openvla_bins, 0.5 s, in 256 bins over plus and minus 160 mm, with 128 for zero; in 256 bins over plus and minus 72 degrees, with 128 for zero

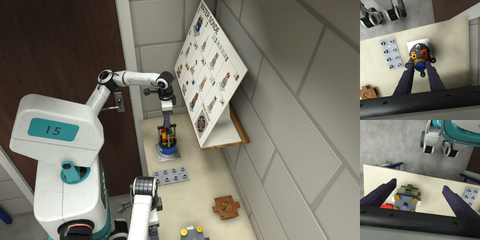R -104 376 1016, -1 69 72, -25 -70 67, 128. L -65 10 1402, 0 69 72, -15 -71 69, 33. Base. Camera 1254, 1 -70 -72

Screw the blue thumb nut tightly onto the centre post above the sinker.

128 128 128 128 128 128 255 107 138 93 128 128 128 66 128 128 128
